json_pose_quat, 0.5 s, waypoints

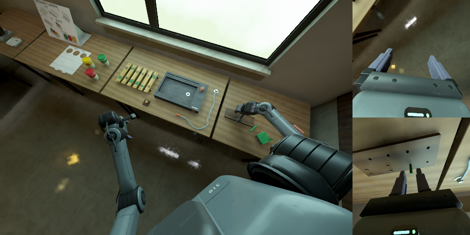R 219 -638 62, 18 -29 -94, 85 53 0, 28. L 520 116 201, 0 -2 -100, -96 28 -1, 94. Base. Camera 204 -31 914, 28 -20 -94, -57 -82 0
{"right": {"position": [0.219, -0.638, 0.062], "rotation": [0.151, 0.475, 0.863, -0.085], "gripper": 0.028}, "left": {"position": [0.520, 0.116, 0.201], "rotation": [0.003, 0.601, -0.799, 0.008], "gripper": 0.094}, "base": [0.000, 0.000, 0.000]}

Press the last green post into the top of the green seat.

{"right": {"position": [0.219, -0.638, 0.046], "gripper": 0.000}}
